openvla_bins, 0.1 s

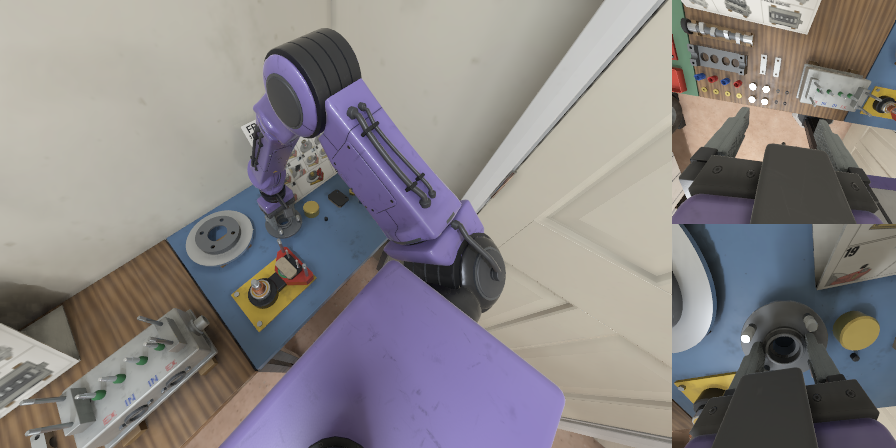R -175 -15 736, 0 56 83, 70 -59 40, 60. L -565 256 165, 0 56 83, 70 -60 40, 94. Base. Head -46 56. Camera 658, 0 -56 -83

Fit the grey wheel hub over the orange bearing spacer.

128 126 125 128 128 128 134 128 128 128 128 128 128 255 128 128 128 128 128
